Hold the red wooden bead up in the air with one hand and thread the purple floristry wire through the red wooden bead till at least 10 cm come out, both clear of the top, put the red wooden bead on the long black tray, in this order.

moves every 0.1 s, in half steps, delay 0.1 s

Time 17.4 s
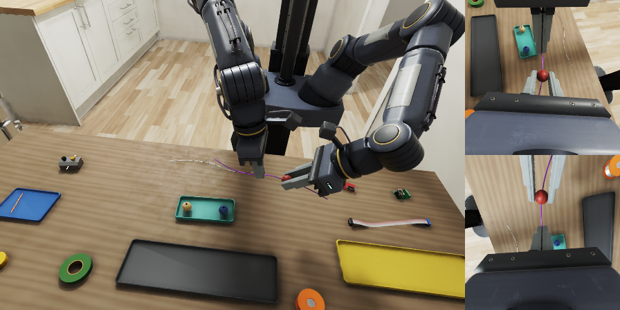C543 R521612355526596494477500403001e486529431 L534612352434571527538500593023e607538399

R533502494498514495500
R526498495501508506500
R521496497502504510500
R514496498504504509500
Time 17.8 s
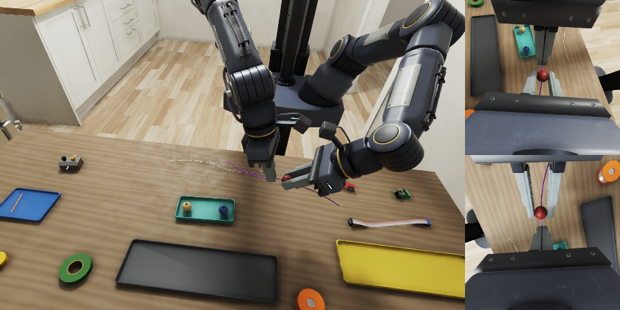C543 R527613354528596490469499405001e488528430 L534612352435571527538500593023e607538399

R505496498503502507500
R501498502
hold
hold
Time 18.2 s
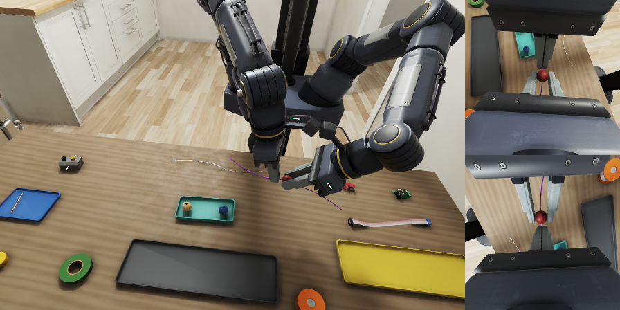C543 R529612353523597492468499405001e492529429 L534612352434571527538500593023e607538399

hold
hold
hold
hold
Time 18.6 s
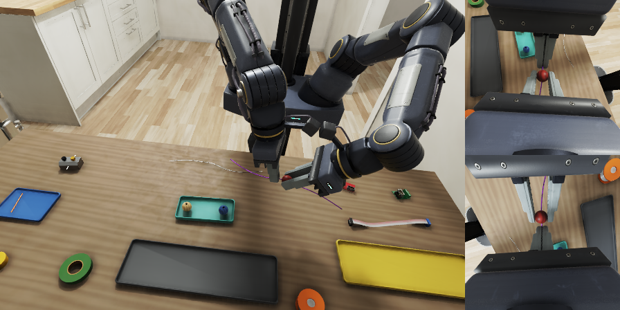C543 R528612353523597492468499405001e492529429 L534612352434571527538500593023e607538399

R501498502500500500517
hold
hold
hold
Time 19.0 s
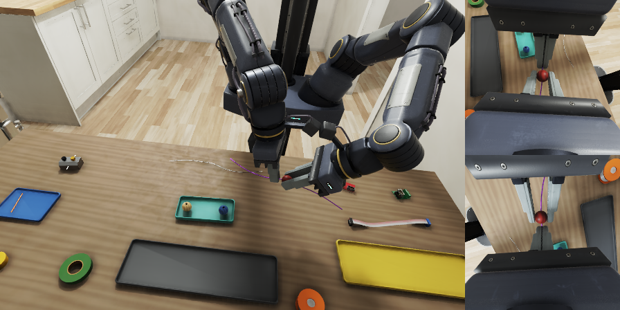C543 R529612353523597492468499405001e492529429 L534612352434571527538500593023e607538399

hold
hold
hold
R495494504
